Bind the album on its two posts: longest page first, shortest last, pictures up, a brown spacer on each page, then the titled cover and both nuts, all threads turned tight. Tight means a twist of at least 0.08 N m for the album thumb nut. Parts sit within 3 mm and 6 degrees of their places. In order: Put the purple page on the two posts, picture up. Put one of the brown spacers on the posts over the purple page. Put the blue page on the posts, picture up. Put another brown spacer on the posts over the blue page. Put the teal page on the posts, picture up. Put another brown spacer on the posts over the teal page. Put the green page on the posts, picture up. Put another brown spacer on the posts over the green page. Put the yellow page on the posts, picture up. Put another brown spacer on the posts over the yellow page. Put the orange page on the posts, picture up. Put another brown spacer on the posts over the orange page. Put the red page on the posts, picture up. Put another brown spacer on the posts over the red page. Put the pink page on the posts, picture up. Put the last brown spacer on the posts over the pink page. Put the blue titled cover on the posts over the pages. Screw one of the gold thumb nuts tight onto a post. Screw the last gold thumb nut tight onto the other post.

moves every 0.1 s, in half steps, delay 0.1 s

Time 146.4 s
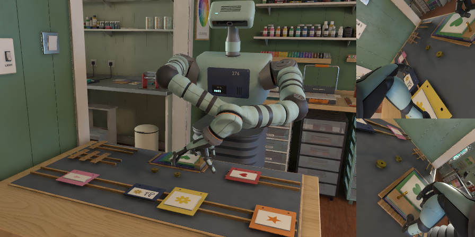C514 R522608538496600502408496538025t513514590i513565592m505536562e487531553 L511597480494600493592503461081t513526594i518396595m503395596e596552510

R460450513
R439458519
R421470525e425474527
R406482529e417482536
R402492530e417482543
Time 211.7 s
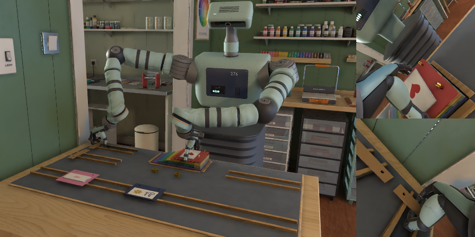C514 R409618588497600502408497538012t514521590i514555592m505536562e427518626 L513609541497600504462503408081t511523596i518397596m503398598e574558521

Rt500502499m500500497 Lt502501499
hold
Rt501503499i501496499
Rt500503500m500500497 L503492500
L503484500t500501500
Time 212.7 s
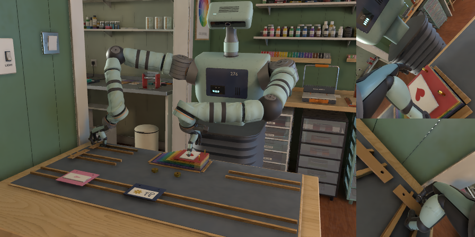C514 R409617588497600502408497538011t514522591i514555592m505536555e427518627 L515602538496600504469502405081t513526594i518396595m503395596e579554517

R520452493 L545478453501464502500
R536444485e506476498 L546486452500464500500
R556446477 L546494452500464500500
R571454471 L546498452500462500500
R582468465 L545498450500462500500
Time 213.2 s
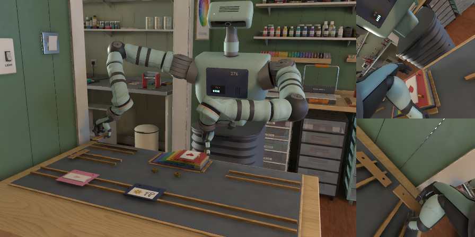C514 R419604584497600501408497538011t514522591i514555592m505536555e428511627 L528597524494600502506502400081t513526594i518396595m503395596e603553510

R589482462 L545496450498464501500
R594492458500500500500 L546498452498464501500
R594496458 L546498452500462500500
R594498458 L546496452500462500500
R595498460 L546494452498464501500
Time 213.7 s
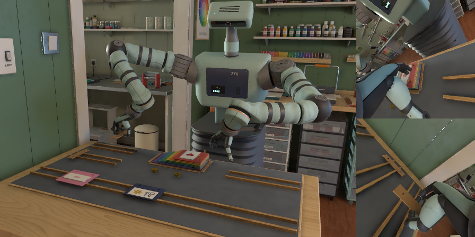C514 R443601573496600501408496538011t514522591i514555592m505536555e432512604 L540597510494600499541502409081t513526594i518396595m503395596e620553510

R595498460 L546494452498464501500
R592496460 L545494453498462501500
R592498460 L544492452498462501500
R592498460 L545490453498464501500
R592498460 L545490453498464501500
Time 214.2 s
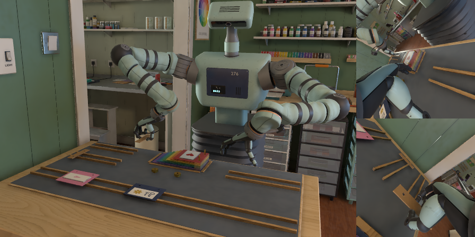C514 R469601561496600502408496538011t514522591i514555592m505536555e444517580 L552596496493600496570502429081t513526594i518396595m503395596e635551513

R592498460 L543490454500464500500
R594498461 L543490454500464500500
R591498461 L538492458497466500500
R591496461 L530500467497472500500
R591496461 L519506478498482501500
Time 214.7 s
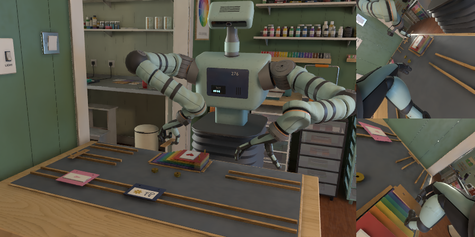C514 R495602550496600502408496538011t514522591i514555592m505536555e464522562 L564594483495600493590502456081t513526594i518396595m503395596e645548517

R591498461e578522460 L510508490500492500500
R582500465 L503506498499496498500
R568504471 L500500503
R549506478
R527506489
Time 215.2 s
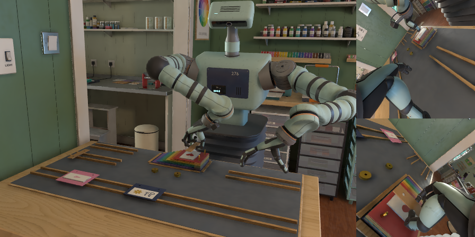C514 R517602540496600502408496538011t514522591i514555592m505536555e483526554 L566596481495600493593501462081t513526594i518396595m503395596e645549518

R510504497
hold
R498498501
hold
hold
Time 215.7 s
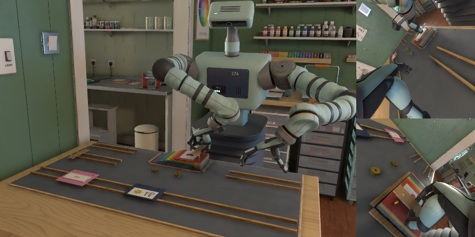C514 R520603538497600502408496538011t514522591i514555592m505536555e485527554 L566596481495600492592501462081t513526594i518396595m503395596e645549518

hold
hold
R498498504 L495496504
R496498505
hold
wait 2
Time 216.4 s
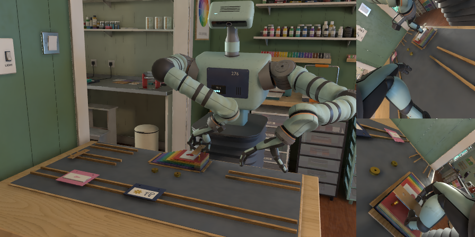C514 R519604539497600502408496538011t514522591i514555592m505536555e484527554 L565596481495600492592501462081t513526594i518396595m503395596e645549518

R512500499500500497500
R524502495500502497500
R518502497
R506502501
R500502503499500498500
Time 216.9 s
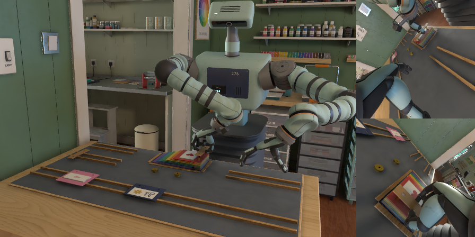C514 R523605538498600502408497539011t514522591i514555592m505536555e487528553 L566596481495600492592502462081t513526594i518396595m503395596e645549518

R497502502
R498502504
R500502503
hold
R497500502
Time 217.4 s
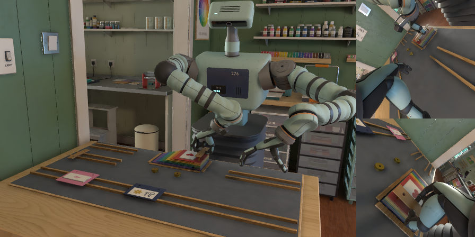C514 R523606538498600502408498539011t514522591i514555592m505536555e487529553 L566596481495600492592501462081t513526594i518396595m503395596e645549518

R498500501
hold
R500498503
R501500504
R501504504
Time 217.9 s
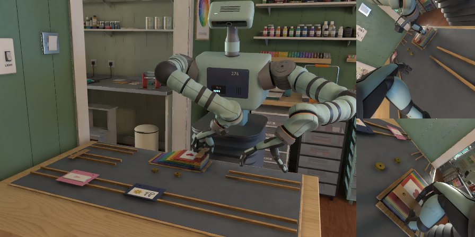C514 R523606538498600502408498539011t514522591i514555592m505536555e487530553 L566596481495600492592501462081t513526594i518396595m503395596e645549518

R498506501
R497506502
R497502502
R498500501
hold
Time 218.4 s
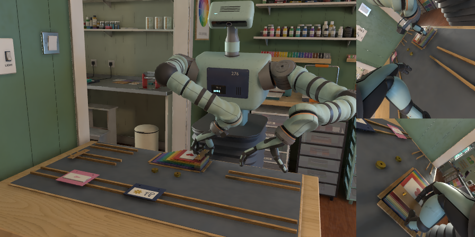C514 R523608538498600502408498539011t514522591i514555592m505536555e487531553 L566596481495600492592501462081t513526594i518396595m503395596e645549518

R500498503
R501498504
hold
R498498504
R497500502
